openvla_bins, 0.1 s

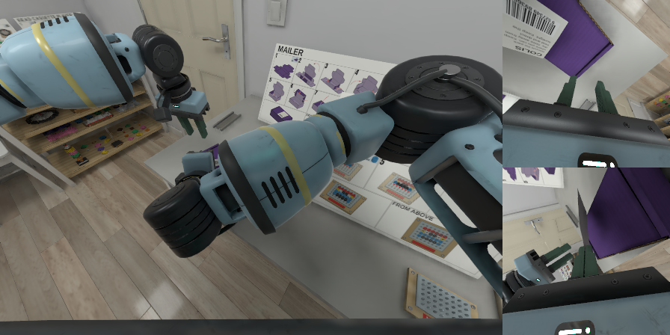R -98 -3 408, -8 -31 95, 5 95 32, 0. L -158 -104 488, 7 53 84, -95 -24 22, 36. Base. Camera 448, 0 -67 -75

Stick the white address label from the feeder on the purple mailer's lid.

126 136 132 124 127 127 1 130 129 127 128 128 128 84 128 128 128
